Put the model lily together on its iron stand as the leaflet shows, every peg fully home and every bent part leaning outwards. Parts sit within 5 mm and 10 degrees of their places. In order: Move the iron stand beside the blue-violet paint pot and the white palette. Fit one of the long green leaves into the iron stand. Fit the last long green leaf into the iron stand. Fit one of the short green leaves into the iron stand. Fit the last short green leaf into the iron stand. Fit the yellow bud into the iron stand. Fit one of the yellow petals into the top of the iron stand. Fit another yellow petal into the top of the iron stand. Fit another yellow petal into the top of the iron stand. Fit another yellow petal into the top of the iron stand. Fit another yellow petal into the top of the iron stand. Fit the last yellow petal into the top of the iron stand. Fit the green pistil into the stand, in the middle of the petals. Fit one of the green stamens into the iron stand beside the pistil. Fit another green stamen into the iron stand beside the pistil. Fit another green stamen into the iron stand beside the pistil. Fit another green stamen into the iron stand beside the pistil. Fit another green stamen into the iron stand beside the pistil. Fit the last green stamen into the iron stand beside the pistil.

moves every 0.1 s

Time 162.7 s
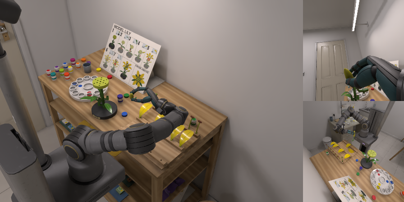C539 R473685490403520510498447584015t512527605i519556607m504553606e483660404

R502474536479517528500
R503477537480517528500
R503482538480516529500
R503487539480516529500
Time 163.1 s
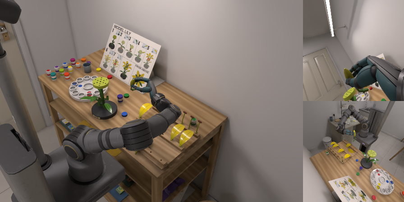C539 R475677502404493526527470591015t512527605i519556607m504553606e481656404

R501493540480515529500
R499498541480514529500
R495505541480514530500
R491513541479513530500
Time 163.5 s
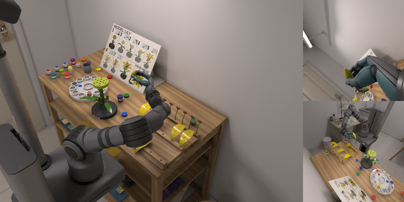C539 R475675515415471543545501589015t512527605i519556607m504553606e480654406

R486522540479512529500
R481531539479511528500
R475540536479509527500
R470547532479508526500
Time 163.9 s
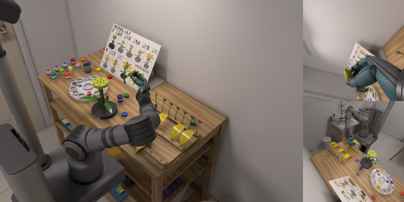C539 R470684528432458560549534580015t512527605i519556607m504553606e484658410

R467554527480507523500
R467557522481506520500
R471555516484505516500e512521530
R476549511487504512500e510518526
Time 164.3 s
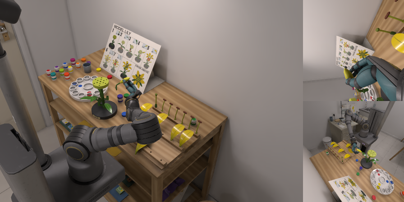C539 R461701535446456572544558569015t512527605i519556607m504553606e489665419

R485534506491503507500
R492519503
hold
hold
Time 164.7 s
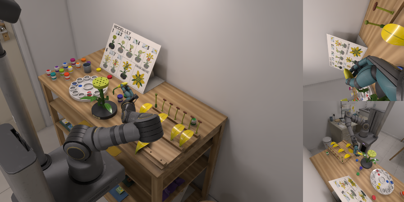C539 R458708537449458575542564564015t512527605i519556607m504553606e490668423

hold
hold
R494501499501499501500
R487502499
R482503499502499501500
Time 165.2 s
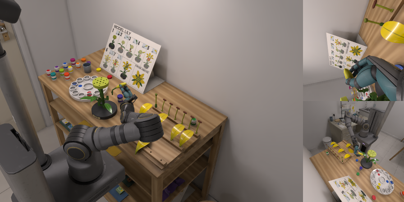C539 R456708536449457575541564565015t512527605i519556607m504553606e491669424

R482503499502499501500
R485503499
R488504499
R493503499501500500500
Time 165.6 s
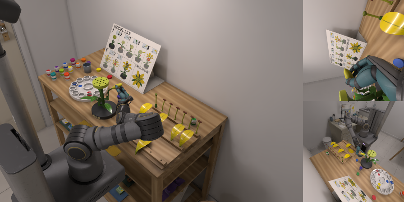C539 R451710536449456574540563566015t512527605i519556607m504553606e491670427

R496502499501500500500
hold
R500500500
hold
hold
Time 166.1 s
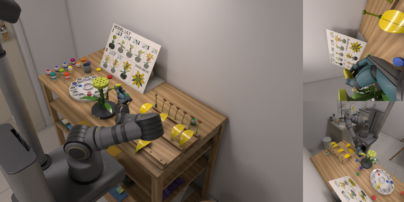C539 R450710536449455573541563567015t512527605i519556607m504553606e491671428

hold
R500500500501500500500
R500500500502500500500
R500501500
R499502500
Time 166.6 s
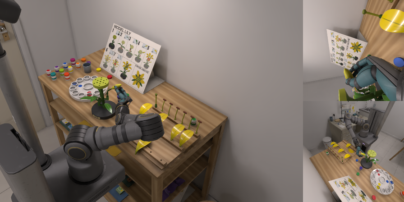C539 R450710536449454573541562568015t512527605i519556607m504553606e491672428

R499502501
R498503502
hold
R499503502
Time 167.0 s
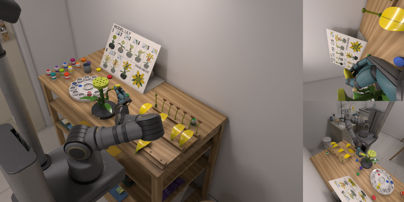C539 R450711537449454572541561568015t512527605i519556607m504553606e492673429

R500503501
hold
hold
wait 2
R500503500
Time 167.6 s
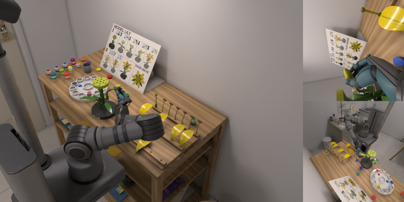C539 R449712537449454572541561568015t513527605i519556607m504553606e492673429

R500505500
R500507500
R500507500
R500507500
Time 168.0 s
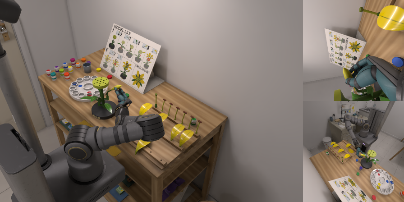C539 R449714537449454572541561568014t513528605i519556607m504552606e492674430

R500506500
R501505500
hold
hold
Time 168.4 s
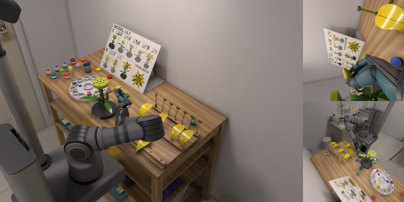C539 R449715537449454572541561568014t513528605i518556607m504552606e492676431

Rm500499500
hold
hold
hold
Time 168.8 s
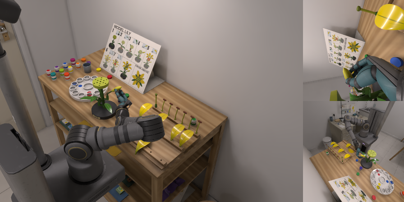C539 R450715537449454572541561568014t513528605i518556607m504552606e492676431

Rt501496500i500503500m500503500
Rt503494500
Rt504494501i500503500
Rt501493500i500502500m500503499
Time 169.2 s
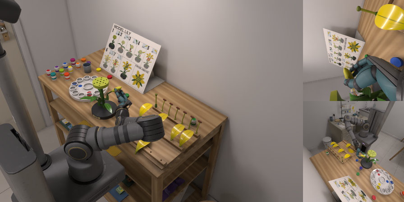C539 R450715537449454572541561568022t516522605i518559607m504555606e492676431

Rt498494500m500503500
Rt497495500m500504500
Rm500504500
Rt499498500i500502500
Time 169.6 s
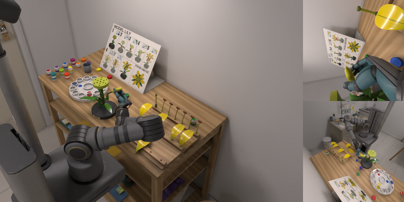C539 R450715537449454572541561568031t513517605i519560607m504560606e492676431

Ri499502500m500503500
Ri499502500
Ri500502500
Ri500502500
Rt500500499i500502499
Ri500502499
R501500498t500503500i500496499m500498500
R505504492
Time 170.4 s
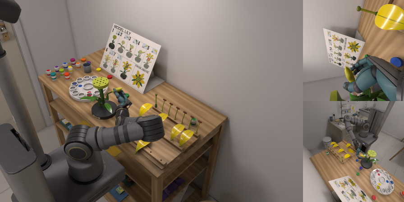C539 R450715537449454572541561568033t513517604i518563606m504562606e492676431

R509507486e502503484
R514506480e501501478
R515501478e500496474
R514486481499499499500e495482475
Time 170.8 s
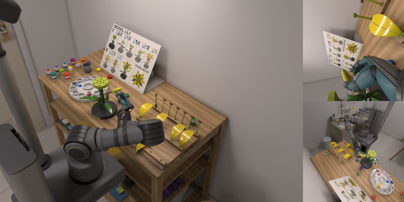C539 R453717532449454573541561568028t513519605i518560606m504560606e492676425

R511472486498500499500e491468476
R510465493493500497500e484453479
R510469497487501495500e477444483
R513484499478502491500e469437490
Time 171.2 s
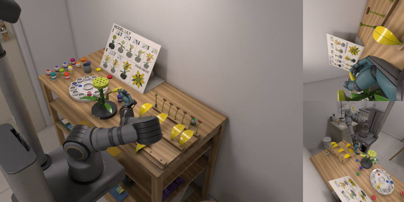C539 R456708529448460575542564564028t513519605i518560606m504560606e488664418

R516500498471503488500e462436498
R520514496466504486500e456438506
R523521493463505485500e453443513
R525524490462506485500e451449518
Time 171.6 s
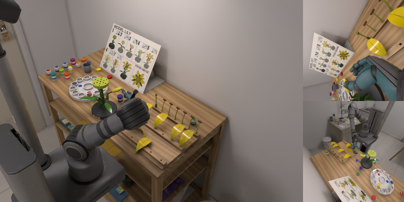C539 R462712528447494585553575538028t513519605i518560606m504560606e476645419

R527524486462507485500e450456522
R529523482462508485500
R530520478463510484500
R531516473463512484500
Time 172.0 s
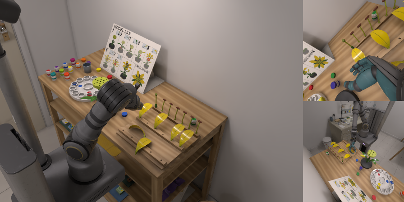C539 R471721523456537582567574502028t513519605i518559606m504560606e462632426

R531513468463513484500
R529509462463515486500
R525507455464516487500
R518506448463517489500
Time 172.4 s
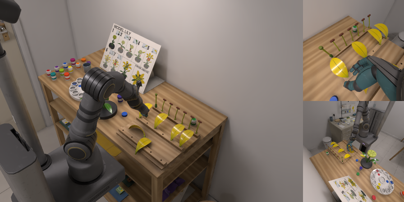C539 R480726511475571565574557465028t513519605i518559606m504560606e450627432

R511506441463516491500
R503507435461513493500
R496507431460509496500
R490508431460505498500
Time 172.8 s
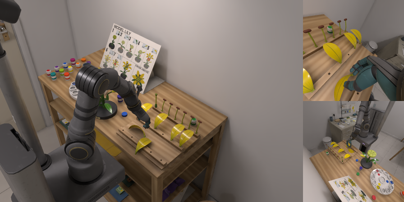C539 R482729491490593534570531436028t513519605i518559606m504560606e446626434

R486509434462501500500
R486511441465498501500
R488512450470497501500
R492509466479497501500
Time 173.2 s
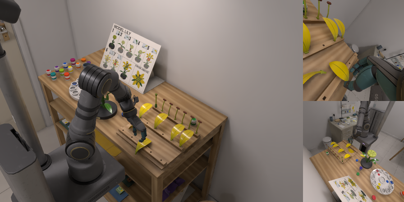C539 R478732471490599498570505429028t513519605i518559606m504560606e449627436

R496506481
hold
hold
R500500499
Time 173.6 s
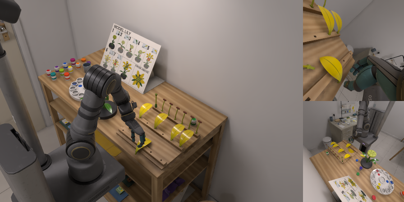C539 R476733466489599487571499430028t513519605i518559606m504560606e451628437

hold
Rt504502500m500497500
Rm500495499
Rt504502500m500495498
Rm500495498
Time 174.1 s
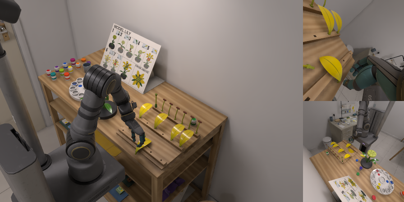C539 R476733466489599487571499430025t517521605i518559606m504556605e451628437

Rm500495498
Rm500495498
Rm500495498
Rm500495498
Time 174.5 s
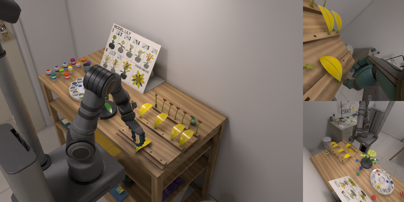C539 R476733466489599487571499430021t518521605i518559606m504550602e451628437

Rm500495498
Rm500495498
Rm500495498
Rm500495497
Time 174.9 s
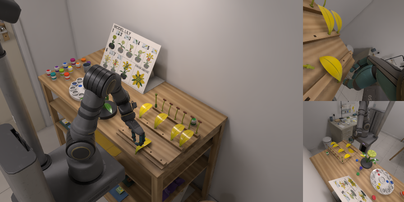C539 R476733466489599487571499430018t518521605i518559606m504544600e451628437

Rm500496497
Rm501496497
Rm501496497
Rm500496497
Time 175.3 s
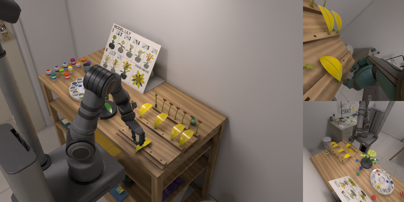C539 R476733466489599487571499430015t518521605i518559606m505538596e451628437

Rm500496497
Rm499496497
R501501499m499496497
Rm500496497
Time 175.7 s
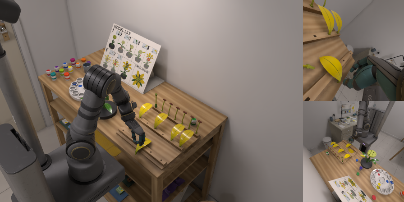C539 R476733466489599487571499430012t518521605i518559606m504533592e451628437

Rm500496497
Rm500497496
Rm500497496
Rm500497496
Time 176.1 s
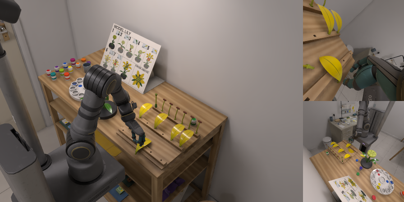C539 R476734465489599487571499430010t518521605i518559606m504529587e451628437

Rm501497496
Rm501497496
hold
Rm500499498
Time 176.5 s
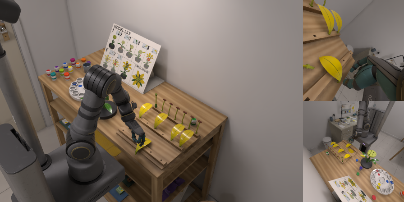C539 R476734465489599487571499430009t518521605i518559606m505525582e451628437

Rm500500498
Rm500500498
Rm500500498
Rm500500498
Rm500500498
Rm500500498
Rm500500498
Rm500500498
Rm500500498
Rm500500498
Rm500500498
hold
R500504500m500500498
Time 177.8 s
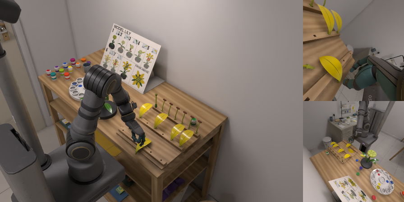C539 R476734465489599487571499430009t518521605i518559606m505525575e451628437

R499513499
R498520498500501501500m500500498
R498523497
R498522497
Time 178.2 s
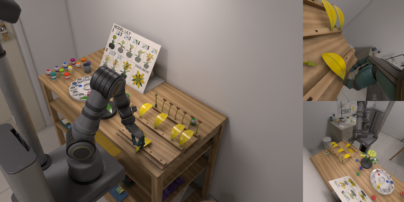C539 R476739465488599487571499429009t518521605i518559606m505525573e456631439

R498519498m500501499
R498516498
R499514498m500501499
R499510498m500500498
